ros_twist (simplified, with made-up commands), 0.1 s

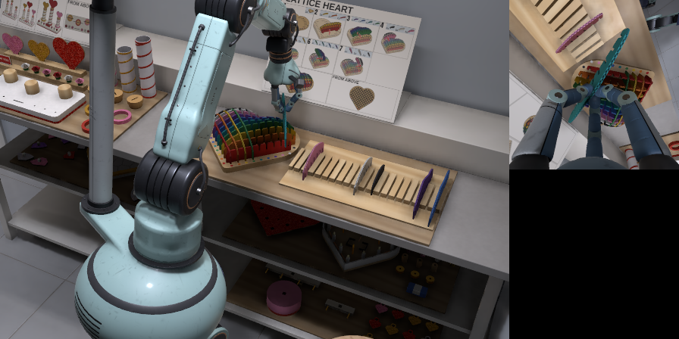R 450 207 961, 6 -5 -100, -78 62 -8, 1, tips 0 -10 147, 5 5 146, -6 5 146. Base. Camera -546 -914 1906, 49 62 -61, 78 -62 0

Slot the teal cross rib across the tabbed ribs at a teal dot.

twist: {linear: {x: -0.072, y: 0.215, z: 0.000}, angular: {x: -0.02, y: -0.02, z: 0.61}}
gripper: {position: 0.000}
thumb: {thumb_x: 0.000, thumb_y: 0.000, thumb_z: 0.000}
index: {index_x: 0.000, index_y: 0.000, index_z: 0.000}
middle: {middle_x: 0.000, middle_y: 0.000, middle_z: 0.000}
cmd_vel: {linear: {x: 0.000, y: 0.000}, angular: {z: 0.00}}
